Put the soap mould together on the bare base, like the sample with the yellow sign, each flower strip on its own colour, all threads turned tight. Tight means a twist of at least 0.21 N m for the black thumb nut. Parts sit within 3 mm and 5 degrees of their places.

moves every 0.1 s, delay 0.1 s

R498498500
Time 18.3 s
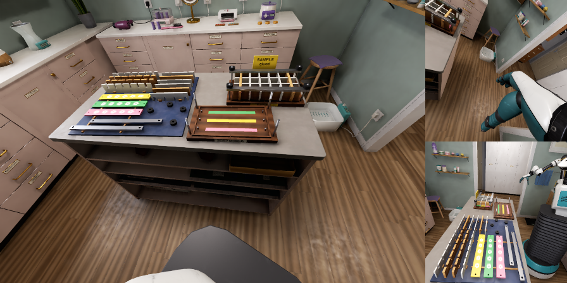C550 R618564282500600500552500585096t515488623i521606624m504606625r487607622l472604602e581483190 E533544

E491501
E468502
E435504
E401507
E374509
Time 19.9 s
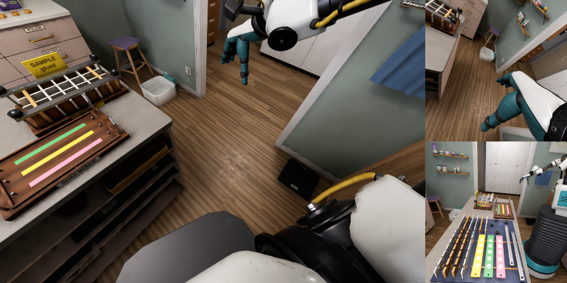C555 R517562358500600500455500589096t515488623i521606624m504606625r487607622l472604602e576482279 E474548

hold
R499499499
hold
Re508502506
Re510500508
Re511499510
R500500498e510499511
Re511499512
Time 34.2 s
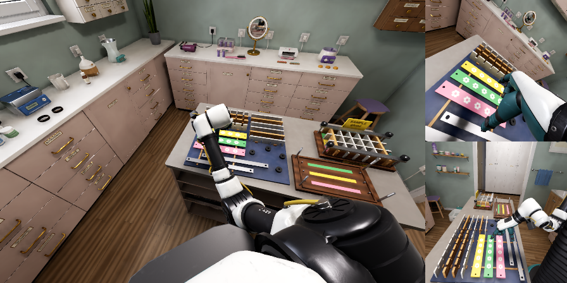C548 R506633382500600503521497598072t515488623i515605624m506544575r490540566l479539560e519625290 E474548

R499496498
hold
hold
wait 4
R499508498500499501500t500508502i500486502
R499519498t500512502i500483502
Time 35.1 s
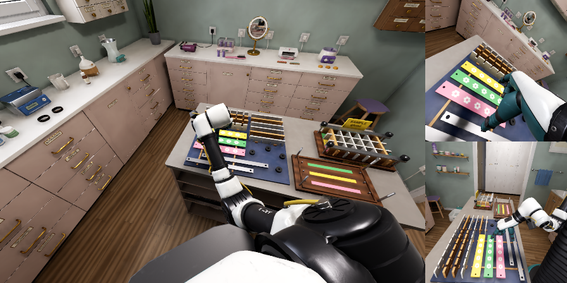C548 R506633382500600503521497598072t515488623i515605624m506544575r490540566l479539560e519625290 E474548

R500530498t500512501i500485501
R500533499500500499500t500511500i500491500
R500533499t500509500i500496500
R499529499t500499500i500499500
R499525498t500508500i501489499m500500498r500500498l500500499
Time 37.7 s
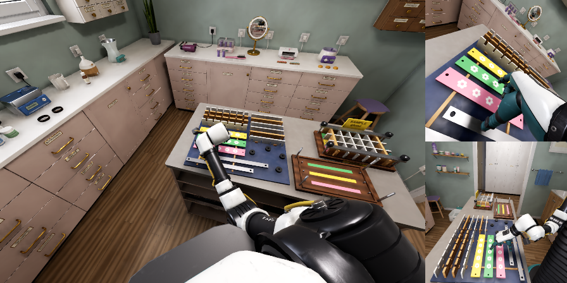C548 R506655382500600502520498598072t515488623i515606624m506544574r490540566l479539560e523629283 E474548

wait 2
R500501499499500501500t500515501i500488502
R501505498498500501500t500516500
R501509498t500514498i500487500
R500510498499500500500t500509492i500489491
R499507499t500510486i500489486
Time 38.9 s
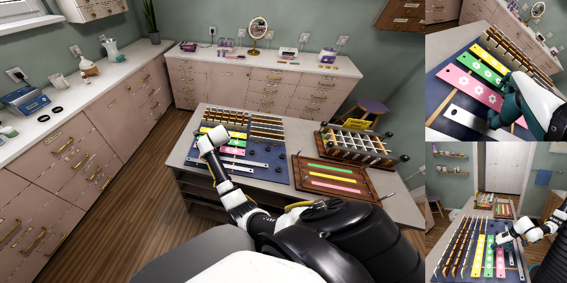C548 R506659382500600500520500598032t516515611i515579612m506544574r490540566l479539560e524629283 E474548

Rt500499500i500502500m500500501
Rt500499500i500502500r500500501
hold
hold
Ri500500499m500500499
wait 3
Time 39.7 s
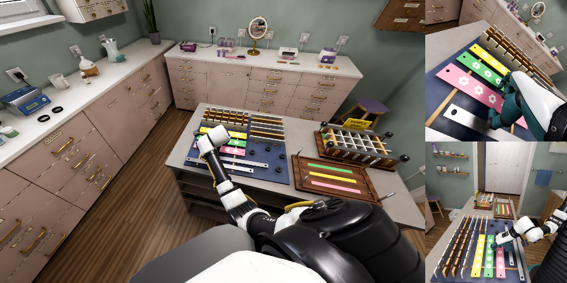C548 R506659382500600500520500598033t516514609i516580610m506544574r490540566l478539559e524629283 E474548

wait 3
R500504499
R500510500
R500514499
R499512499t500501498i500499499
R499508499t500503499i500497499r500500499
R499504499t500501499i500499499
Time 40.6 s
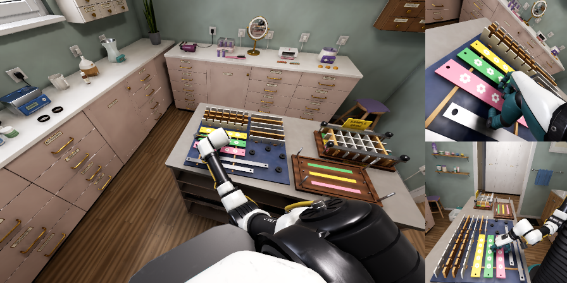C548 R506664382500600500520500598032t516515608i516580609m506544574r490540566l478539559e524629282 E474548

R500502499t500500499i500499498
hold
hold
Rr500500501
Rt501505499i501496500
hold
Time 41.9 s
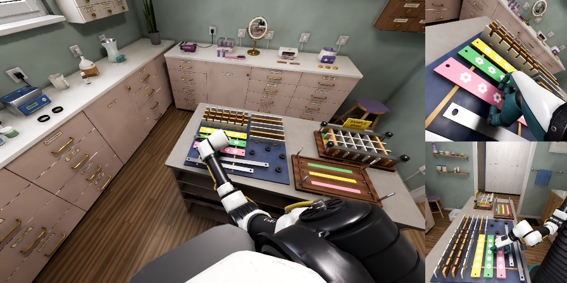C548 R506665382500600500520500598024t516520606i517574607m506544571r490540564l479540557e525630282 E474548

Rm500500497r500500497l500500498
Rt500504499m500500497r500500497l500500498
R499498499
R499493499m500500497r500501498l500501498
R499487499
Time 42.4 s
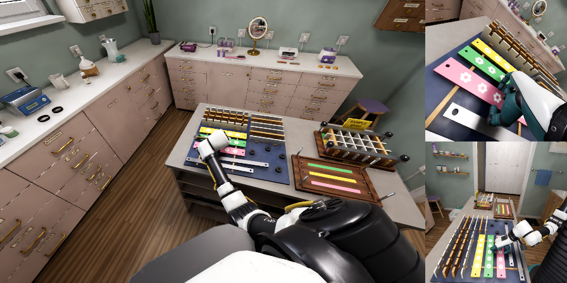C548 R506665382500600500520500598024t516520606i517574607m506544567r490540560l479541554e524630282 E474548

R500478499
R500472499t500505499i500495499m500501499r500501499l500500499
R500462499
R499455499m500501498r499501498l500501499
R499452499t501506499i501494499l500501499
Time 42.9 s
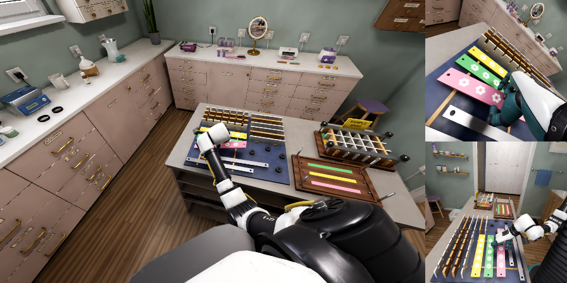C548 R506651382499600500520500598025t516520607i516574607m506545564r490541558l478541552e523628285 E474548

R499454499
R499462499i501494498r500501499
R500471499
R500484499
hold
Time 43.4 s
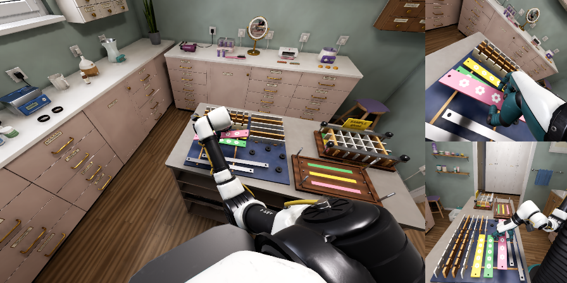C548 R506636382499600500520500598024t517520607i517574608m506545563r490542556l478542551e521625290 E474548

hold
hold
hold
hold
hold
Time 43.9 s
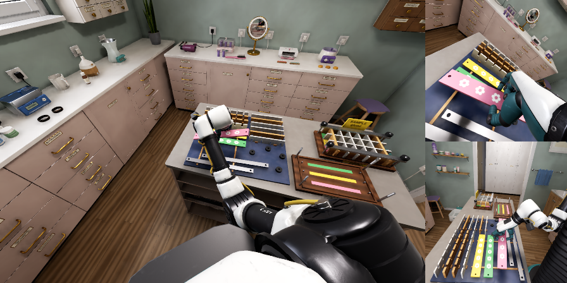C548 R506636382500600500520500598024t517520607i517574608m506545563r490543556l478542551e521625290 E474548

B500499497
B499498488
B497495475
B496492461
B494489449
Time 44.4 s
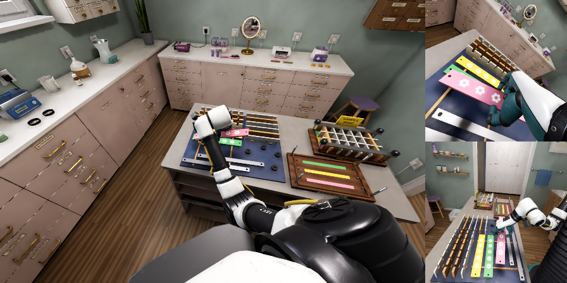C548 R506636382500600500520500598024t517520607i517573608m506545563r490543556l478542551e522625290 E474548

B493487439
B492486431
B492485423
B491484420
B491484420
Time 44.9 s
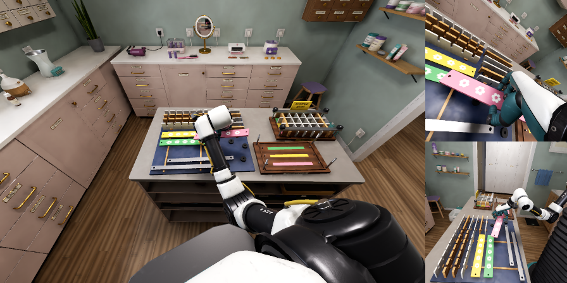C548 R506636382500600500520500598024t517520607i517573608m506545563r490543556l478542551e521625290 E474548

Rt499506498r500501499 B491485422
B492486427
B492486433
B493488442
B495491454
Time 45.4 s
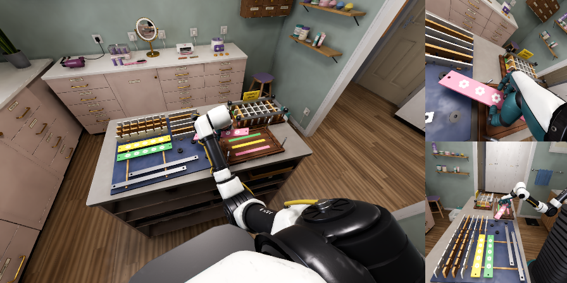C548 R506636382499600500520500598025t516520607i517574608m506545563r490543556l478542551e520625290 E474548

R499498499500500499500 B497493466
B498496480
hold
hold
hold
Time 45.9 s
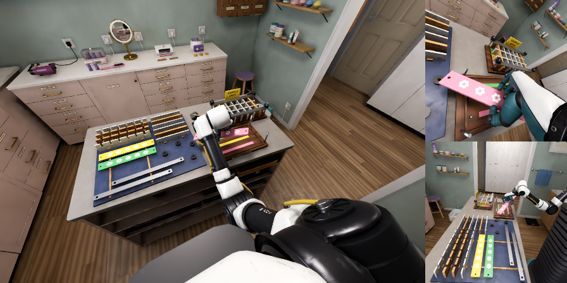C548 R506636382500600500520500598025t516520607i517574608m506545563r490543556l478542551e520625290 E474548

hold
hold
hold
hold
hold
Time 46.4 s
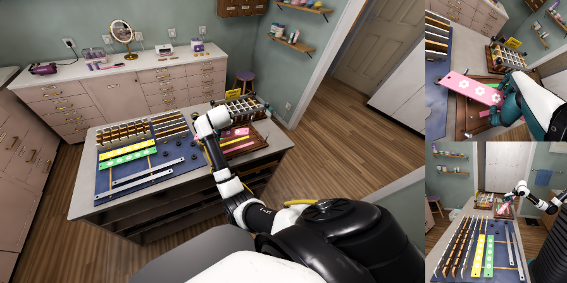C548 R506636382500600500520500598025t516520607i517574608m506545563r490543556l478542551e520625290 E474548

R499487498
R501477499500499501500
R509473500500494504500
R519479501500488507500
R528488501500483510500
R533493502500479512500
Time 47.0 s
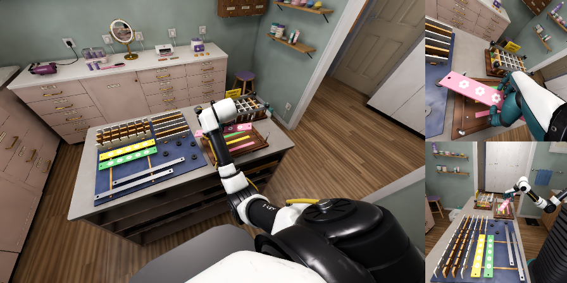C548 R510628383494600499510501599025t516520607i517574608m506545563r490543556l478542551e534624296 E474548

R535497501499477513500
R533498501499477513500
R531500500499478514500
R530503501499478514500
R526514501499482512500
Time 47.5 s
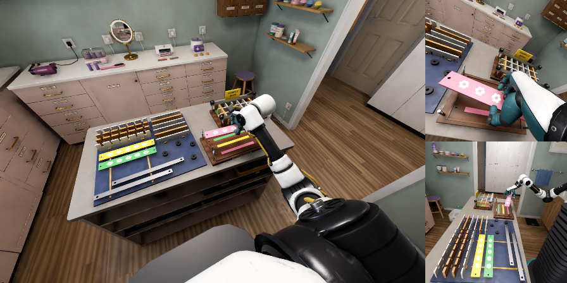C548 R525628384476597492474501596025t516520607i517574608m506545563r490543556l478542551e580609297 E474548

R518527501500489509500
R508538501500495505500
R502543500500498502500
R499545500
R499545499
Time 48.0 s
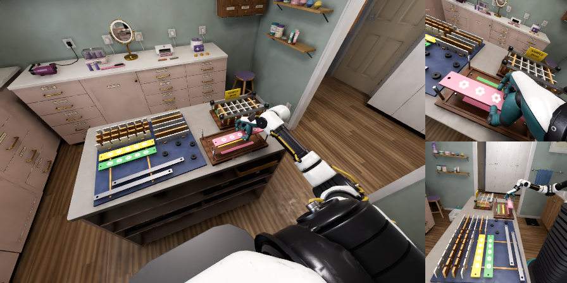C548 R530643384468594487460499592025t516520607i517574608m506545563r490543556l478542551e583609293 E474548

R500539499
R500531499
R500519500
hold
hold
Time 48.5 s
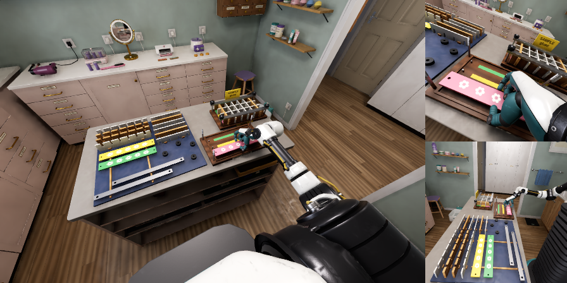C548 R531659384468594487460499592025t516520607i517574608m506545563r490543556l478542551e577615291 E474548

hold
hold
hold
R500498499499500501500
R501498499
R501497500499500501500
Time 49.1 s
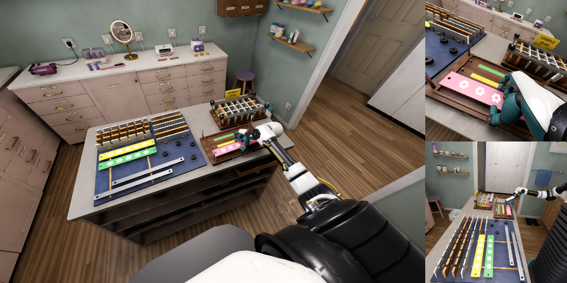C548 R531659384467593487460499592025t516520607i517574608m506545563r490543556l478542551e578614291 E474548

hold
hold
hold
hold
hold
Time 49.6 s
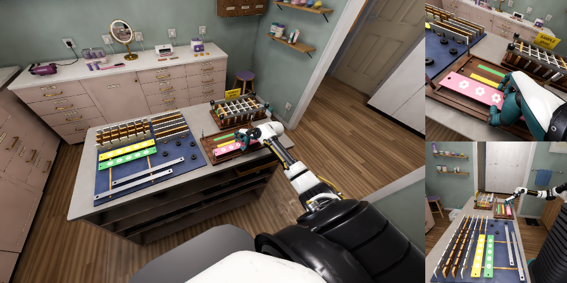C548 R531659385467593486460499592025t516520607i517574608m506545563r490543556l478542551e578614291 E474548

R500500499
R501502499
R500503499
R500503499
R499503499
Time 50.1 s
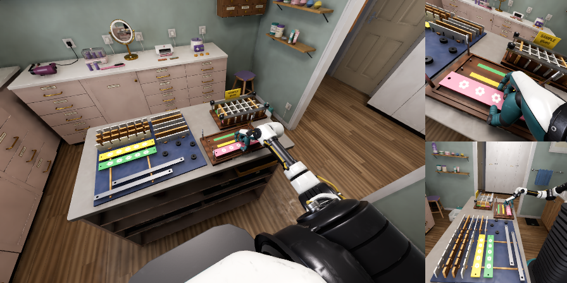C548 R531660384467593486460500592025t516520607i517574608m506545563r490543556l478542551e577614291 E474548

R499503499
R499504499
R499505499
hold
hold
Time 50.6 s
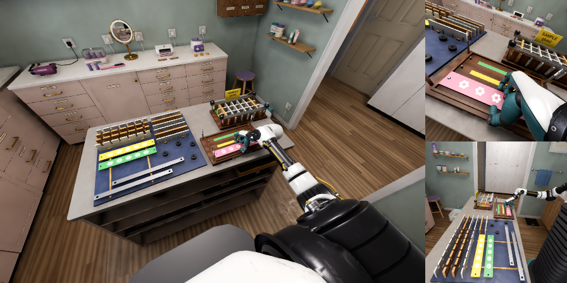C548 R531663384467593486460499592025t516520607i517574608m506545563r490543556l478542551e576615291 E474548

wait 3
Rt500503499i500497499
Rt500499500i500499500
Rt499498500i500502500
Rt499496500i500505500
Rt499495501i499505501m500500501r500499501l500500501
Rt499496502m500500502l500499501
Rt500496502
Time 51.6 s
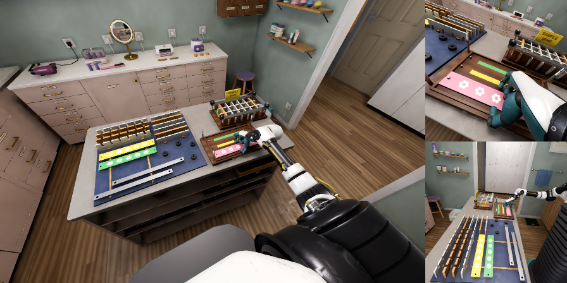C548 R531663385467593486460499592030t515517607i516578608m506545564r490542557l478542552e576615291 E474548

Rt500496501
Rt500495501
hold
Rt500494501
hold
R500494498
R500485497t500494500
R500473497t500493500
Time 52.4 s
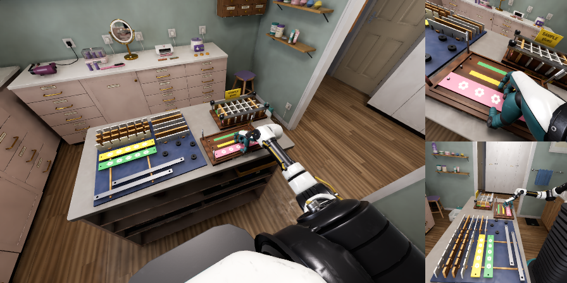C548 R532661384467593486460500592035t515512609i516579609m506545565r490542557l478541552e577615291 E474548

R500464498500500500500t500501500m500499503r500499504l501500502
R499457499t500503500m500499505l500500503
R499452500t500504500m500500506l500500503
R499454500m500500505r500500502l501498505
R499461499m500500504r500500502l501498503
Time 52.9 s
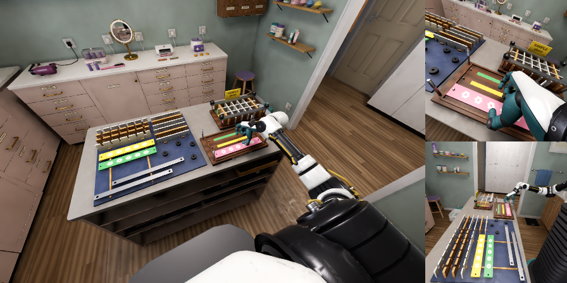C548 R532642385467593486460500592032t515514608i516579609m506544571r490541561l478540556e585606294 E474548

R499475499r500500502l501499503
R499487499r500500502
Rr500500502
Rr500500502l500500501
hold
Rr500499501
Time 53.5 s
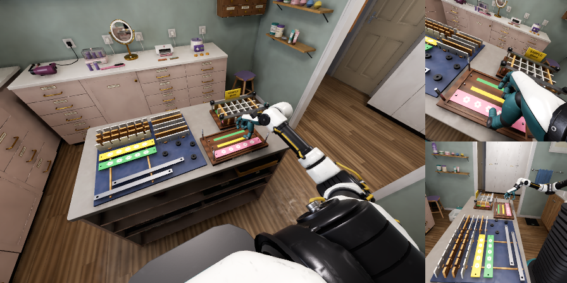C548 R532636384467593486460500592032t515514608i516579609m506544574r490541565l479539560e588603295 E474548

R499498499r500499501
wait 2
B500501503
B502505513
B504511528
B506517543
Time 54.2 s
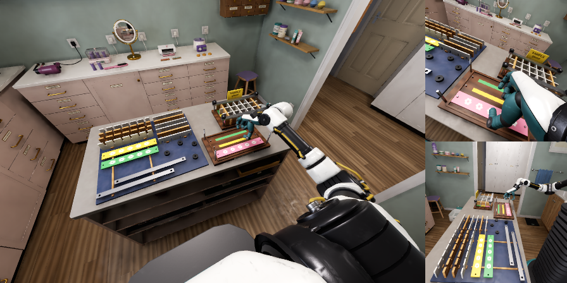C548 R531636384466593486460499592032t515514608i516579609m506544574r490540566l479539560e586603295 E474548

B508522556
B510527566
B510529572
B510530576
B510530577
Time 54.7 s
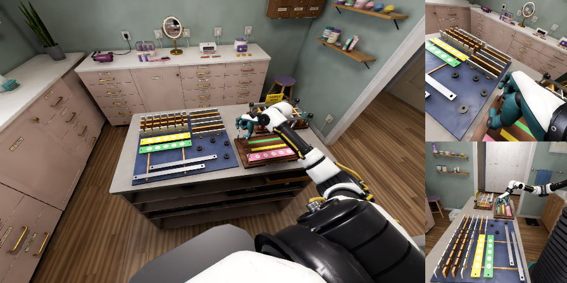C548 R531636384467593486460500592032t515514608i516579609m506544574r490540566l479539560e588603295 E474548

B509529574
B509527568
B508523558
B506518546
B504513532
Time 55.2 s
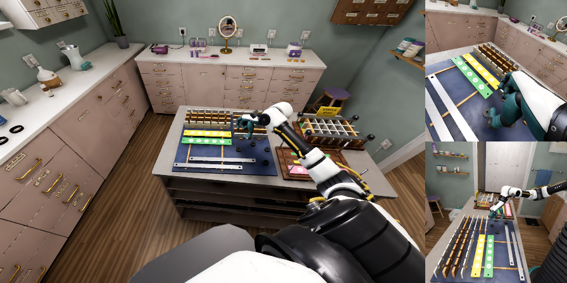C548 R532636384467593486460500592032t515514608i516579609m506544574r490540566l479539560e589603295 E474548

B502507516
hold
hold
hold
hold
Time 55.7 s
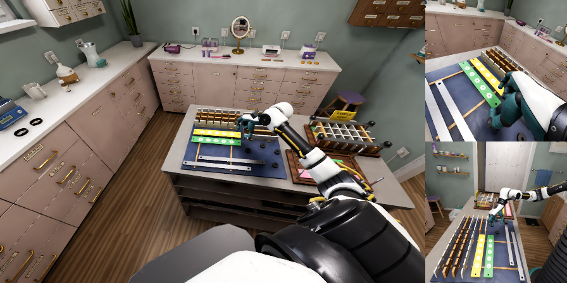C548 R532636385467593486460500592032t515514608i516579609m506544574r490540566l479539560e588603295 E474548

hold
R493500501500502498500t500499501i500501502
R488502503501505496500
R479505506501509494500i500501501
R472506508502512491500
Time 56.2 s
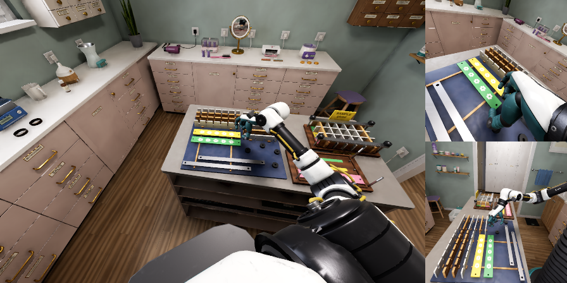C548 R528637386470595488465500594033t515514609i516580610m506544574r490540566l479539560e581609296 E474548

R464508511502515489500
R459510513502518487500
R455511514502520485500
R454512514502520485500
R457513512503519486500
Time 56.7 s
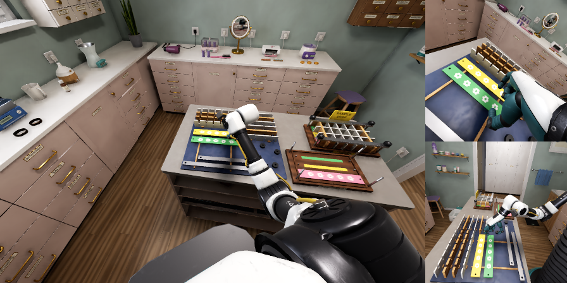C548 R511642392487599497494502600033t515514609i516580610m506544574r490540566l479539560e540623297 E474548

R463516510503516487500
R475524506502510491500
R487532503501505495500
R496533501
R499525499
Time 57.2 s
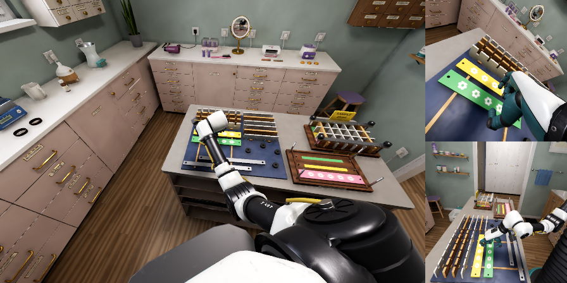C548 R501655396499600500509500600033t515514609i516580610m506544574r490540566l479539560e522623296 E474548

R499513499
hold
R499499499
hold
hold
R502505499
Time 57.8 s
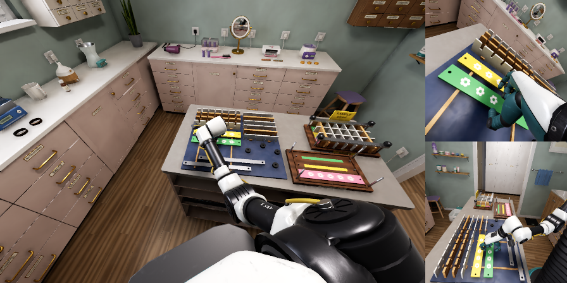C548 R501659396499600501509499600033t515514609i516580610m506544574r490540566l479539560e521623295 E474548

R503511499
R503514499
R501511499500500500500t500501499i500499499
R500507499t500503500i500497499r500500499l500500499
R499504499t500502498i500499498r500500501l501500500
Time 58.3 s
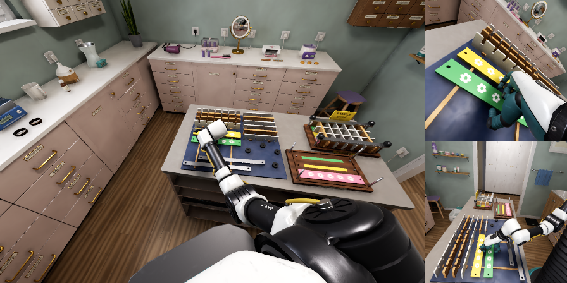C548 R502665396499600501509500600032t515515609i516579609m506544574r490540566l479539560e522623294 E474548

R499501499t500502499i500498499r499500500
R499501498t500504499i500496499m500500497r500501498l500500498
Rt500499499i500501499m500500501r500501500l499500500
Rr500500501l500500501
R500499499
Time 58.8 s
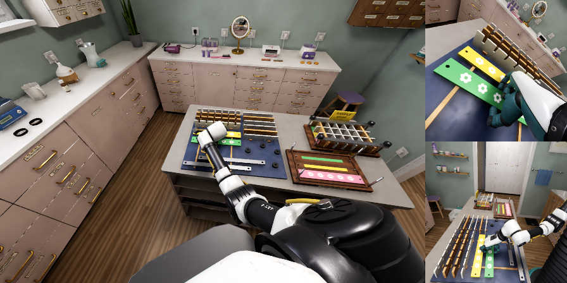C548 R502665396499600501509499600029t516516607i516577607m506544574r490541566l478539559e522624294 E474548

Rt501504499i501496500
hold
Rt501505500
Rt500499500i499500500
Rt500502500i500498500m500500499r500500499l500500499
Rt500504499i500495499m500500497r500500497l500500497
Rt500505499l501500497
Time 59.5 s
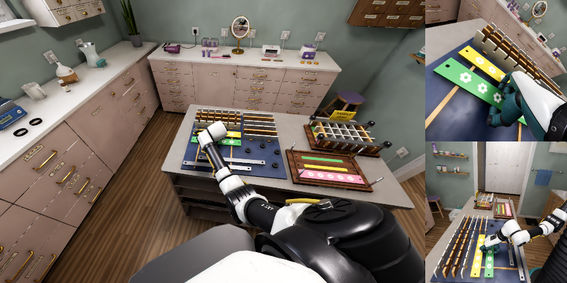C548 R502665396499600501509499600026t516519607i516575607m506544574r490540566l479539559e522624294 E474548

Rt500505499i501494499m500500497r500500497
Rm500500497r500500497l501501497
Rm500500497
Rm500500497r500500497l500500498
R499498499m500500497r500501497l500500498
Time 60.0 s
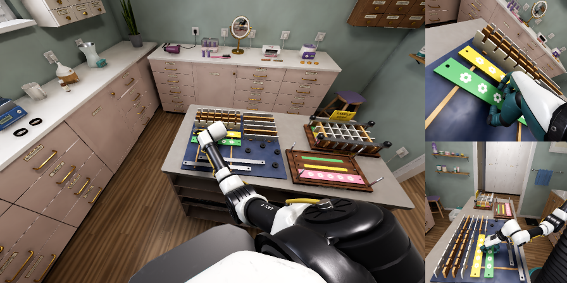C548 R502665396499600501509499600024t516520607i516574607m506544569r490540561l479540555e522624294 E474548

R499493499
R500487498m500500497r500501497l500501498
R500478499500500500500
R500472499t501506498i501494498m500500497r500501498l500501498
R499462499
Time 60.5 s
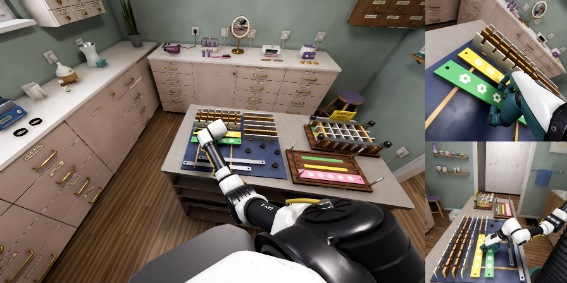C548 R502661396499600500509500600024t516520607i517574608m506544565r490541557l478541552e522623295 E474548

R499455499
R500451499m500501499r499501499
R500453499
R500461498
R499472498
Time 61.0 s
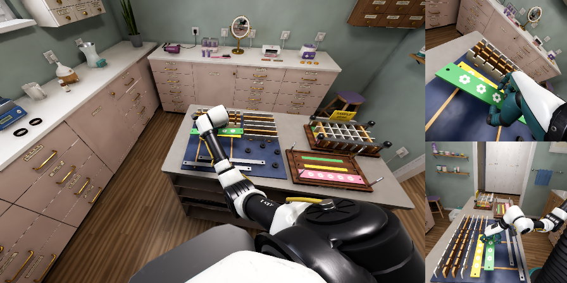C548 R502641396499600501509499600025t517520607i517574608m506545563r490542556l478541551e520620299 E474548

R499484498
hold
hold
hold
hold
